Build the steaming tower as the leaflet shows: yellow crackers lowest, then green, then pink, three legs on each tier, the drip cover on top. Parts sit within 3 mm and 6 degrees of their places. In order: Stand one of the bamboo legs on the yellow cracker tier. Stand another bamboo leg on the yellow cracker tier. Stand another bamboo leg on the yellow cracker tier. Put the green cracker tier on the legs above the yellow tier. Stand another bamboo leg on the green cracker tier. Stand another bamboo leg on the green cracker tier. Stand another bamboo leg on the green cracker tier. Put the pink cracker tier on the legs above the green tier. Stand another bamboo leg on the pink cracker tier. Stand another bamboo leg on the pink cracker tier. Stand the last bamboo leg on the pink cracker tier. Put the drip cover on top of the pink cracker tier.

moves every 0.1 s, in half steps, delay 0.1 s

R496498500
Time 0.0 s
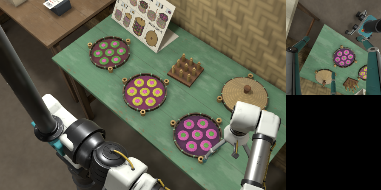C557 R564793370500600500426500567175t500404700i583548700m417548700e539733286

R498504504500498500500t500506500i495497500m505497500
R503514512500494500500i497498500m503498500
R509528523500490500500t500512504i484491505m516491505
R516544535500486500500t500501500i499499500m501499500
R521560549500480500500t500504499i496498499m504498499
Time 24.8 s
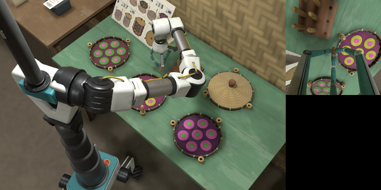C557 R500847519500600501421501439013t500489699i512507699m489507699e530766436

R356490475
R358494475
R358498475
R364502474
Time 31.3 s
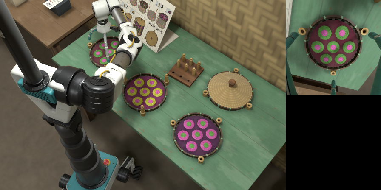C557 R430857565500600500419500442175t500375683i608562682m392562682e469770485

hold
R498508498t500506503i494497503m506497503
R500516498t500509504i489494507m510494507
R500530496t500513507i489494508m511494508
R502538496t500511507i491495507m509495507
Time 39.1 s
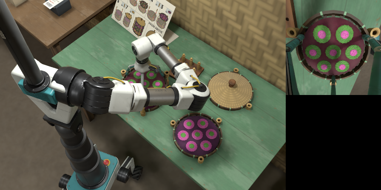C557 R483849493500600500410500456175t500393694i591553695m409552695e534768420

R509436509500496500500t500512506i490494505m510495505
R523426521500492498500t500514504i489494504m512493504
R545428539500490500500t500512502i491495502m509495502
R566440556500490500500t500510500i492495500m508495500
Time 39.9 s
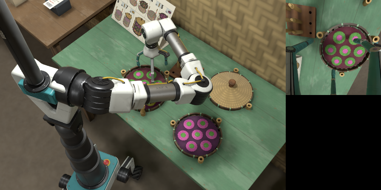C557 R498834506500600500414500449144t500423699i568539699m432539700e535761426

R595514580500488498500t500512500i489493500m510494500
R595522580502488500500t500512500i489493500m510494500
R593528580502488500500t500512500i489494500m510494500
R591532576502490498500t500512500i489494500m511494500
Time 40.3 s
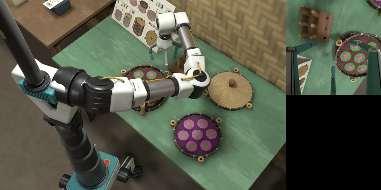C557 R514837519499600499418499443112t500438699i554531699m445532699e533761433

R580532569502492498500t500512500i489494500m511494500
R568532560t500512500i489494500m511494500
R551528543t500512500i489494500m510494500
R536522528t500512500i490494500m510494500
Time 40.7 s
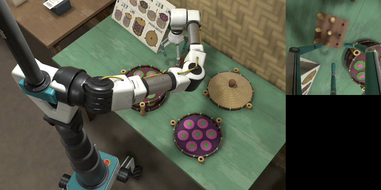C557 R527843530499600499420499440081t500454699i540523699m459524699e528762442

R519514515t500512500i490494500m510494500
Rt500512500i490494500m510494500
R500500502t500512500i490494500m510494500
Rt500511500i490494500m510494500
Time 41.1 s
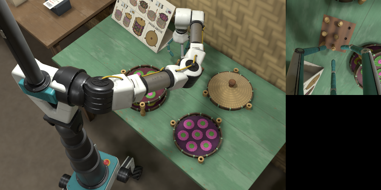C557 R531846533500600500420500439047t500472700i526515699m473516700e527762444

Rt500505500i496498500m509495500
Rt500503500i496498500m504498500
Rt500502500
R498504498t500509498i490494497m508495497
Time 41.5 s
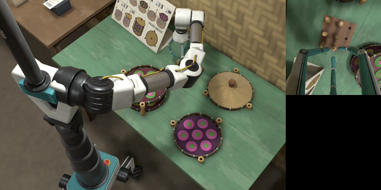C557 R531846533500600500420500439032t500479700i519511699m480511700e527762444

R498516498t500501500i499499500m502499500
R498534498
R496548498t500495501
R496554498t500504501i497498501m503498501
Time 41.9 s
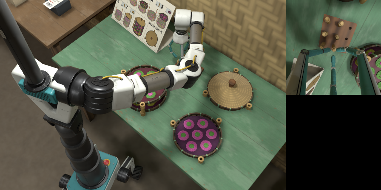C557 R531850533500600500420500439028t500480699i518510699m483510699e526764444

R496548498t500505500m504498500
R498532500t500505500m505497500
R498516500t500506500i495497500m505497500
Ri495497500m505497500
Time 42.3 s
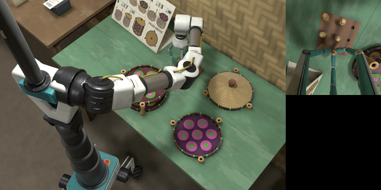C557 R531856533500600500420500439018t500485700i514508700m487508700e525767445

Rt500506500i499500500m501500500
Rt500504498i493496497m507496497
Rt500509496i486492494m514492494
Rt500513494i481488491m520488491
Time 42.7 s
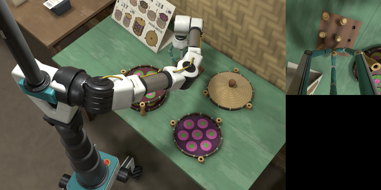C557 R531857533500600500420500439014t500489699i512507700m488507700e525767445

Ri481489492m519489492
R498496498t500512495
R498486498
R496472498i482490493
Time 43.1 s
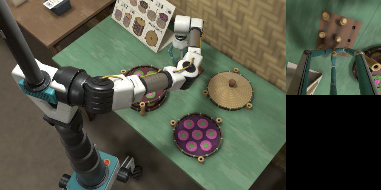C557 R531857533500600500420500439013t500489699i512507699m489507699e525767445

R492450497
R484434495
R459416489
R433406480
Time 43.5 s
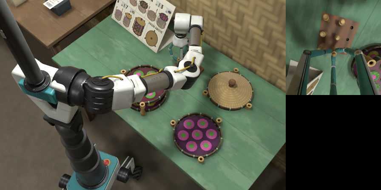C557 R530850532500600500420500439013t500489698i512507699m489507699e527763443

R404410472
R384420465
R371434462t500511496i481491492m519490492
R363446461
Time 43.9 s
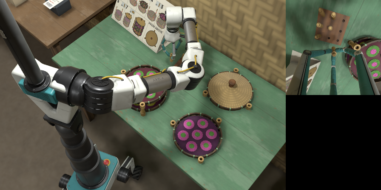C557 R515836529500600501420501439012t500489698i512507699m489507699e530760440

R359456459
R357466457
R355472457
R355480457
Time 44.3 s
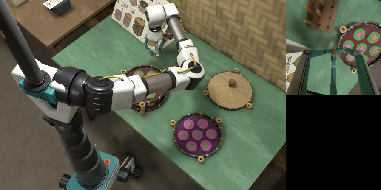C557 R493830522501600501420501440012t500489698i512507699m489507699e529761441

R355484457
R357490457
R365496458
R377504464
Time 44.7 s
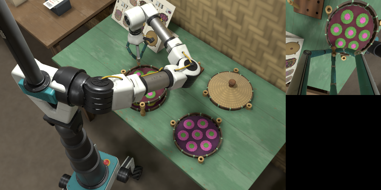C557 R468827515500600501420501439012t500489698i512507699m489507699e524765447

R408512474
R437518482
R465514488
hold
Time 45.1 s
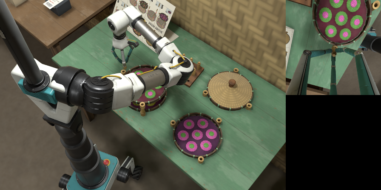C557 R456830512500600500420500439012t500489698i512507699m489507699e520768451

hold
Rt500511497m520491492
hold
R498498500
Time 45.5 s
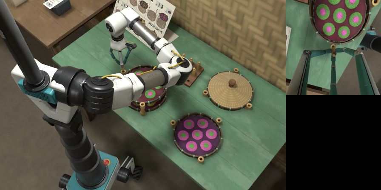C557 R455830511500600500420500439013t500489699i512507699m489507699e520768451

hold
hold
R498498500
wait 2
R498500500
R498504502
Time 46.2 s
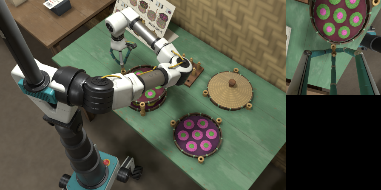C557 R455830512500600500420500439013t500489699i512507699m489507699e520768451

R496508502
R496512500i481492492
R496514500
R498514498
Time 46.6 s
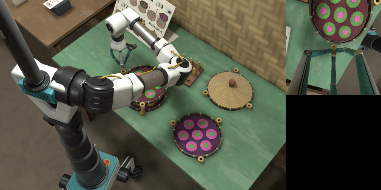C557 R455832512500600500420500439013t500489699i512507699m489507699e519769451

R498514498
R498512498
R498512498
R498512500
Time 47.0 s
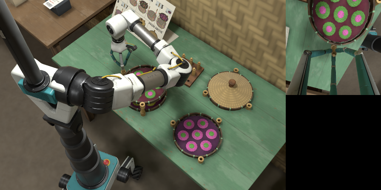C557 R455835512500600500420500439013t500489699i512507699m489507699e519770451

R498512500
hold
R496502498
hold
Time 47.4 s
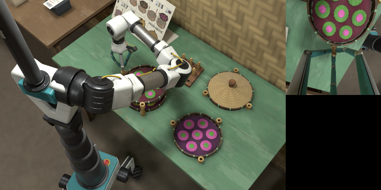C557 R455836512500600500420500439012t500489699i512507699m489507699e519771451

hold
R498498498t500505498i490496496m510496496
R498496498t500501500i500500501m500500501
R498494498t500499500i501500500m499500500
R498490498t500498500i501501500m499501500
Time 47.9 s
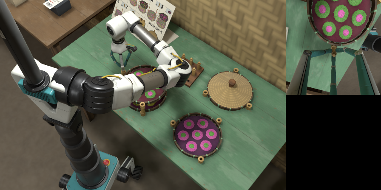C557 R455836512500600500420500439016t500488699i513508700m487508700e519771451

R498486498t500498500i501501499m499501499
R498480500t500497500i502501500m498501500
R496464500t500493500i505503500m495503500
R500450502i504502500m496502500
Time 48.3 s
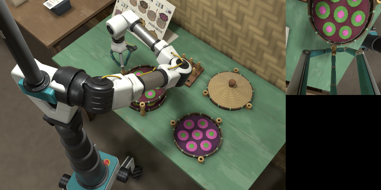C557 R455832512500600500420500439025t500482699i517510699m484510700e519770451

R515446511i502501500
R535456522t500498500m499500500
R565478538
R585500553
